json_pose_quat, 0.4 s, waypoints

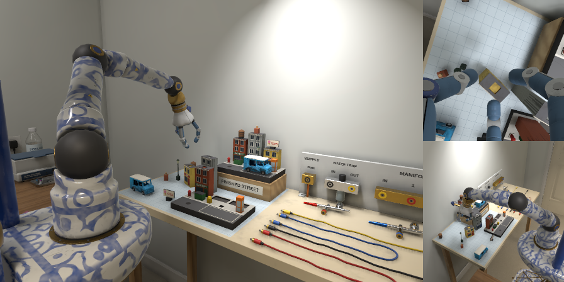R 608 198 984, 34 0 -94, -10 -99 -4, 43, tips 0 -30 147, 25 14 146, -25 15 146. Base. Camera -205 -575 1206, 77 61 -19, 62 -78 1
{"arm": {"position": [0.608, 0.198, 0.984], "rotation": [0.010, -0.983, 0.053, -0.175], "gripper": 0.043, "thumb": [0.000, -0.030, 0.147], "index": [0.025, 0.014, 0.146], "middle": [-0.025, 0.015, 0.146]}, "base": [0.000, 0.000, 0.000]}

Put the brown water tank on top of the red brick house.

{"arm": {"position": [0.662, 0.278, 0.934], "rotation": [-0.112, -0.936, -0.029, -0.334], "thumb": [0.000, -0.029, 0.146], "index": [0.026, 0.014, 0.146], "middle": [-0.025, 0.014, 0.146]}}
